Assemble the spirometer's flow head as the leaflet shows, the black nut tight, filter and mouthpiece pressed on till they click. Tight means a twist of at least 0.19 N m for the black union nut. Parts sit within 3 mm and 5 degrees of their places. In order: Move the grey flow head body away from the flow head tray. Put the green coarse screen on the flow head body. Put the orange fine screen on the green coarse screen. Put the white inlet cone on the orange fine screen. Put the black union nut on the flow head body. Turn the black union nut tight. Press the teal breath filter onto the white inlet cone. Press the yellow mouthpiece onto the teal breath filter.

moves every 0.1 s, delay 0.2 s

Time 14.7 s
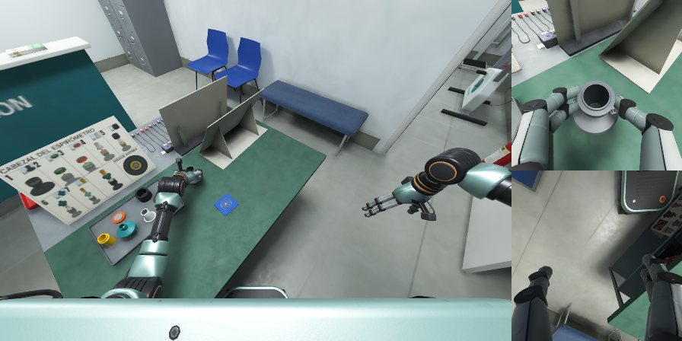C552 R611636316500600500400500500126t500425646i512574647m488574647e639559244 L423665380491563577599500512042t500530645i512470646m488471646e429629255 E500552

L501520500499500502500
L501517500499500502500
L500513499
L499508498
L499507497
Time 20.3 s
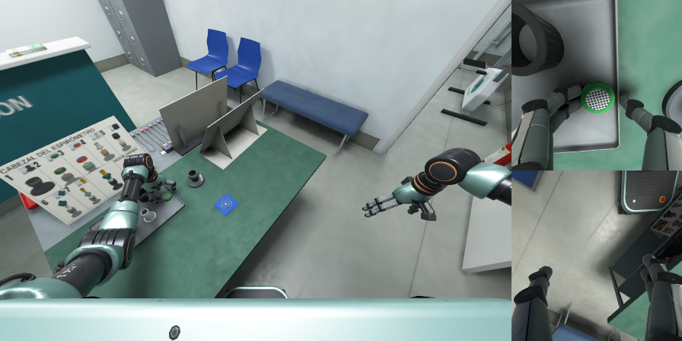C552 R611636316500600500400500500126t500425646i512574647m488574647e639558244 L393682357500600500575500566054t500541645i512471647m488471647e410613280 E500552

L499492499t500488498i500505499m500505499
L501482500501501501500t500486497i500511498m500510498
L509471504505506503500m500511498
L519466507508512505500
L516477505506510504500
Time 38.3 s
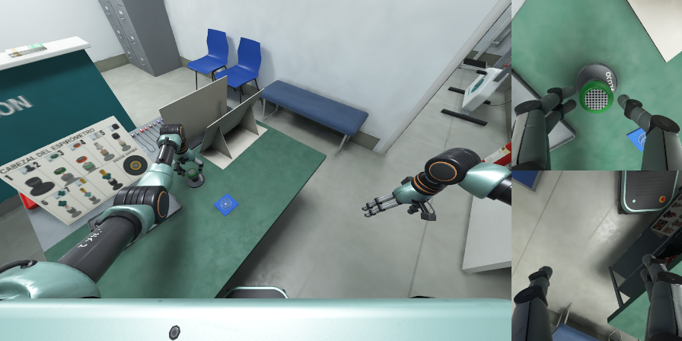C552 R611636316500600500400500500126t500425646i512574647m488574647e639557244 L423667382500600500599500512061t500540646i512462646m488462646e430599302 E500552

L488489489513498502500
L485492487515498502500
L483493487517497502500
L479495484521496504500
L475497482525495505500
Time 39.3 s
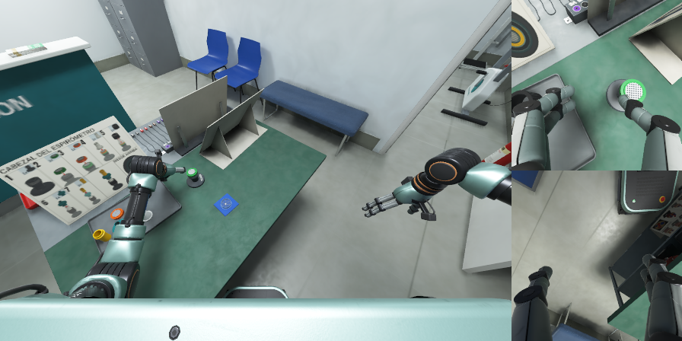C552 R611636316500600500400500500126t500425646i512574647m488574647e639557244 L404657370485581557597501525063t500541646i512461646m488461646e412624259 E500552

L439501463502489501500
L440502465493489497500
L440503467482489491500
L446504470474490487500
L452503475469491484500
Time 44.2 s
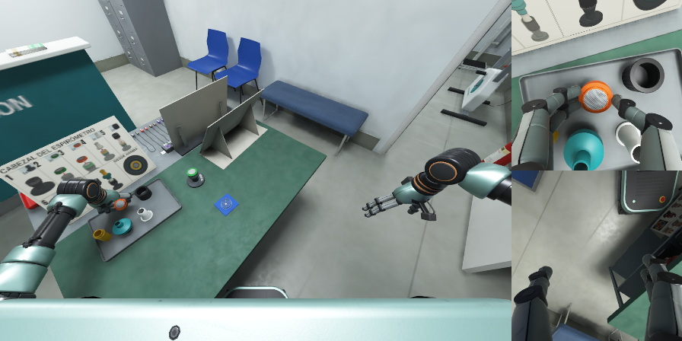C552 R612636316500600500400500500126t500425646i512574647m488574647e639557244 L359669342477590538587501550042t500530645i512470646m488470647e379603241 E500552

L561483527518512507500
L563484529509512503500
L562485532496512499500
L560486532486512496500
L552489529476511493500
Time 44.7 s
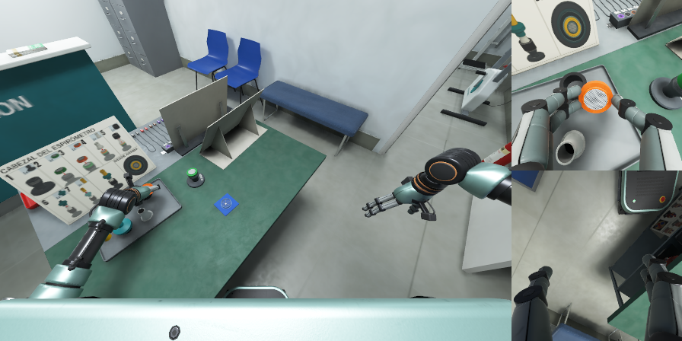C552 R612636316500600500400500500126t500425646i512574647m488574647e639558245 L389661357480576562595500531042t500530645i512470646m488470647e396618241 E500552

L544493525469509492500
L537494521467507492500
L532495517469506494500
L526495513474505496500
L518496509481504497500
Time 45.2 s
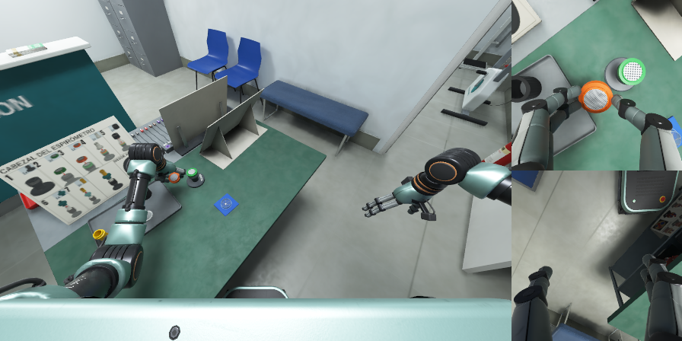C552 R611636316500600500400500500126t500425646i512574647m488574647e639557244 L411658368496597524599500517042t500530645i512470646m488470647e415620272 E500552

L509498504489502498500
L503499501
L500500499499500500500
hold
L499499499
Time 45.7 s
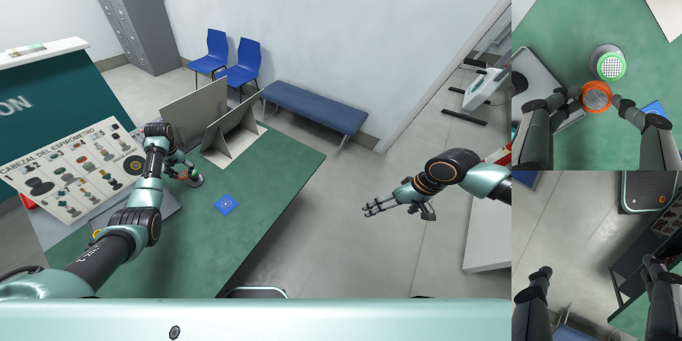C552 R611636316500600500400500500126t500425646i512574647m488574647e639557244 L418658371501600500599499512042t500530645i512470646m488470647e425609292 E500552

hold
hold
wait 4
L503500507
L507502516500500501500
L511504524
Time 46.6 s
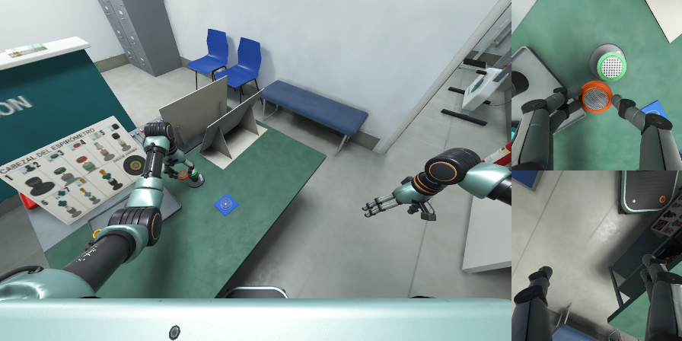C552 R611636316500600500400500500126t500425646i512574647m488574647e639557244 L418658371500600500599500512042t500530645i512470646m488470647e425609292 E500552

L512507526499500502500
L508510518
L503512506
L499511499
L499508498
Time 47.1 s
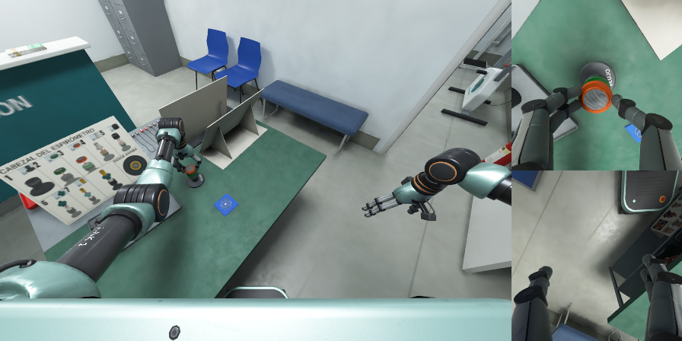C552 R611637316500600500400500500126t500425646i512574647m488574647e638557244 L423662382498600498599502512042t500530645i512470646m488470647e430598303 E500552

L499503498501500500500
hold
L499500499
hold
hold
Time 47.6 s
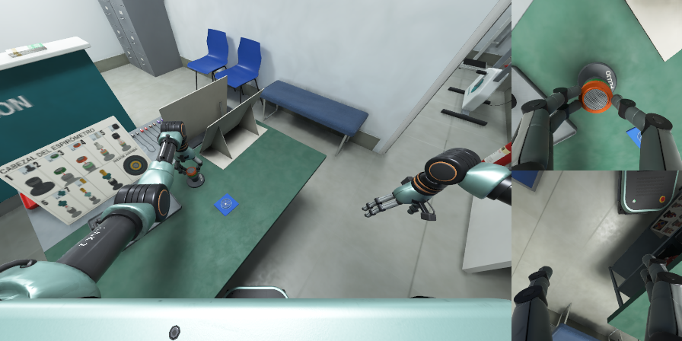C552 R611636316500600500400500500126t500425646i512574647m488574647e639557244 L423665382498600499599502512042t500530645i512470646m488470647e431598303 E500552

Lt500490498i500508499m500509498
L499501498t500497499i500503499m500503499
Lt500501500i500499500m500499500
L499500499t500502500i500498500m500498500
L499499499t500503500i500497500m500497500
L499498499t500504500i500496500m500496500
Lt500507500i500494500m500493500
L500496498m500495500
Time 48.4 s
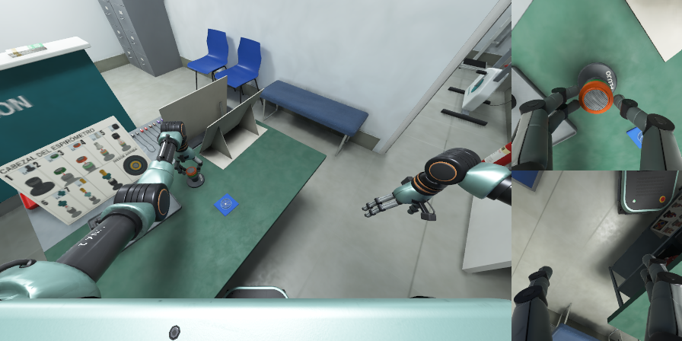C552 R611636316500600500400500500126t500425646i512574647m488574647e639557244 L423665382498600499599502512048t500533645i512468647m488468647e431598303 E500552

L499488497
L498480497502500500500
L496481493507498500500
L494487488511497501500
L492492485513497501500
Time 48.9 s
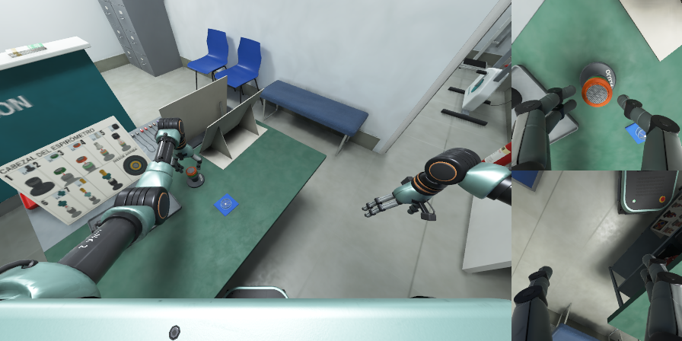C552 R611636316500600500400500500126t500425646i512574647m488574647e639557244 L422659381498600503599502513060t500539645i512463646m488463647e430603299 E500552

L492492486514497502500
L490494483518495503500
L489495479522494503500
L487496475524494504500
L481496466525491506500
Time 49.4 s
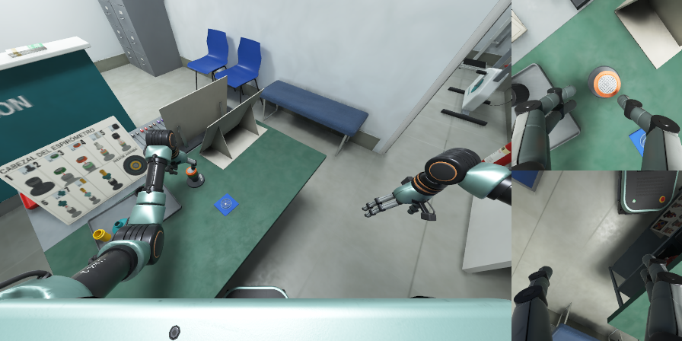C552 R611636316500600500400500500126t500425646i512574647m488574647e639557244 L418655375493596528598501520060t500539645i512462646m488463647e426616284 E500552

L474496455526487508500
L469497446521484507500
L466498442512482504500
L464501442505481502500
L464504443503481502500
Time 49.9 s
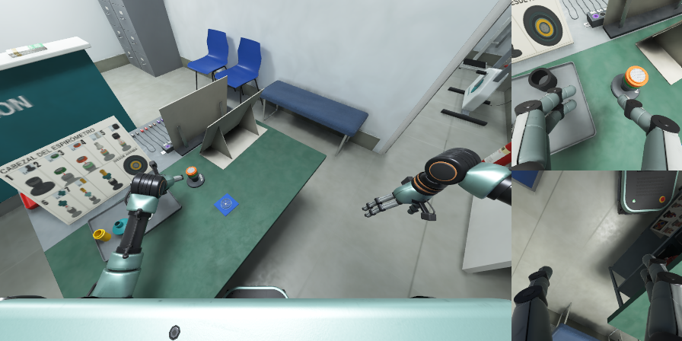C552 R611636316500600500400500500126t500425646i512574647m488574647e639557245 L404653352472575560590500543060t500539645i512462646m488462647e411626240 E500552

L466507446503482503500
L470509452504485503500
L477512467503489502500
L484514485501494502500
L491511497500497501500
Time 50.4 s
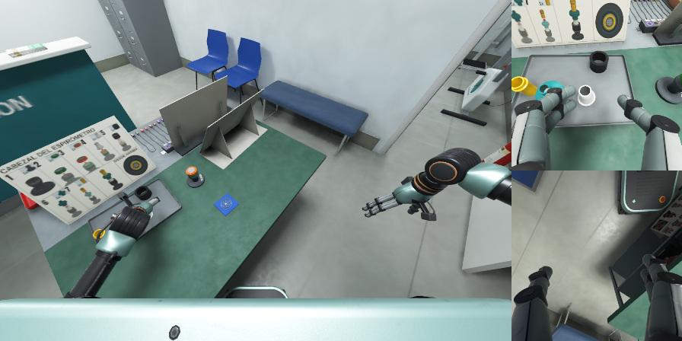C552 R612636316500600500400500500126t500425646i512574647m488574647e639558245 L389656327454570554576500565060t500539645i512462646m488462647e396616221 E500552

hold
hold
hold
hold
hold
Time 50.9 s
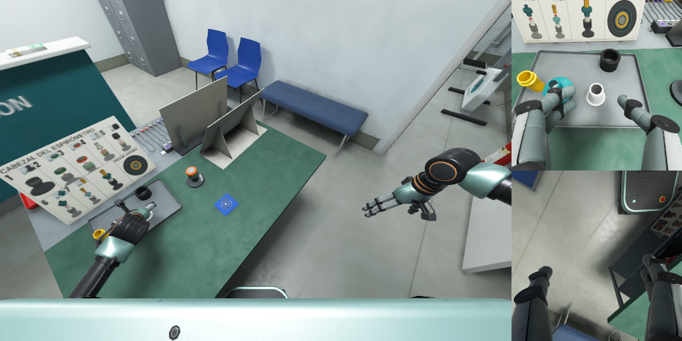C552 R612636316500600500400500500126t500425646i512574647m488574647e639558244 L386659326451570552573500568060t500539645i512462646m488462647e395615218 E500552

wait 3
L499500499t500499500i500501500m500501500
L497506502t500495500i500505500m500505500
L495513506
L492520509t500499500i500501500m500501500
L490523511t500496500i500503500m500503500
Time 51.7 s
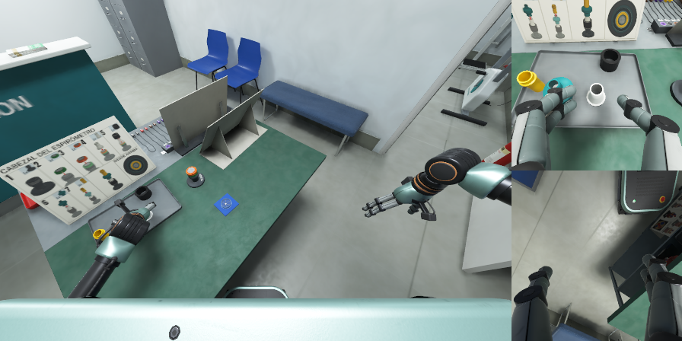C552 R612636316500600500400500500126t500425646i512574647m488574647e639558245 L385660326451570553573500568057t500538645i512464647m488464647e396615218 E500552

L490522510t500498500i500502500m500502500
L491520508t500495499i500504499m500504499
L494514505t500499500i500501500m500501500
L496510503
L498505501t500501500
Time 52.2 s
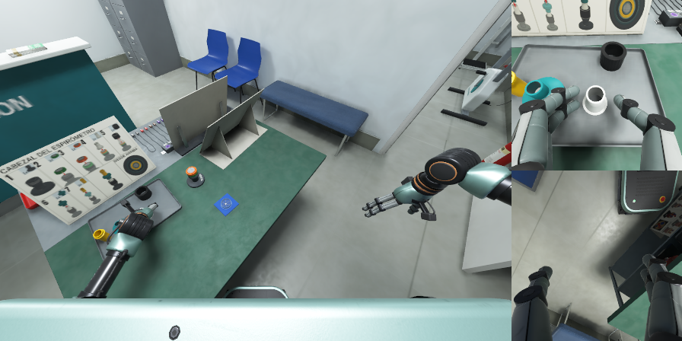C552 R612636316500600500400500500126t500425646i512574647m488574647e639558244 L381672331451570552573500568048t500533645i512468646m488468646e401620222 E500552

Lt500501500
hold
hold
L499499499t500492500i500508500m500508500
Lt500488500i500512500m500512500
Lt500488500i500512500m500512500
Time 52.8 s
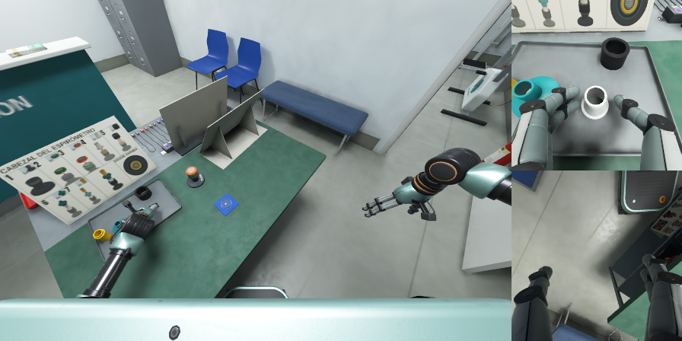C552 R611636316500600500400500500126t500425646i512574647m488574647e639558245 L380674333451570552573500568047t500533645i512468647m488469647e402621224 E500552

Lt500498500i500501500m500501500
Lt500496499i500503499m500504499
Lt500491497i500507498m500507498
Lt500487496i500511497m500511497
Lt500488496
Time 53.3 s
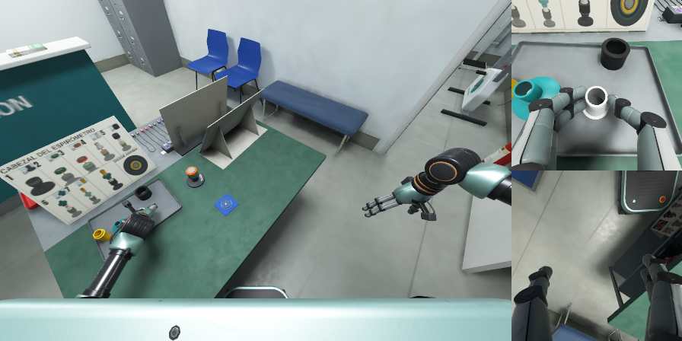C552 R612636316500600500400500500126t500425646i512574647m488574647e639558245 L380674333451570552573500568025t500521645i512479646m488479646e402620224 E500552

L500494500t500488496m500510497
L500486500
L505476504501503501500
L513470512501508501500
L524466522501514501500
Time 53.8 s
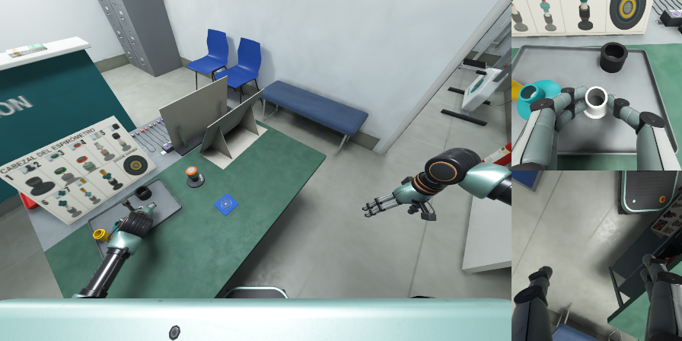C552 R612636316500600500400500500126t500425646i512574647m488574647e639558244 L380671333451569553573500568023t500520645i512480646m488480646e401620224 E500552

L533467531502519501500
L540471537501523500500
L542474539500524500500
L540478538500523500500
L535484534499521499500
